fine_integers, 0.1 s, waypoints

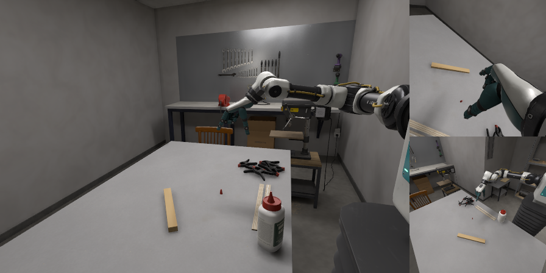R 475 -444 342, 11 4 -99, 99 7 11, 72, tips 15 -12 123, 15 106 124, 6 44 74, -10 40 66, -21 39 60. Camera 277 424 573, 33 -90 -28, -94 -34 -3
47454,-44382,34157,20995,22621,1655,7189,1509,-1226,12300,1531,10558,12375,599,4369,7430,-973,4012,6620,-2144,3914,5976

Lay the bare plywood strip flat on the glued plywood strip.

47722,-45655,25328,21126,22672,1133,7098,1492,-1200,12307,1559,10563,12422,584,4333,7511,-975,4034,6648,-2126,3957,6067
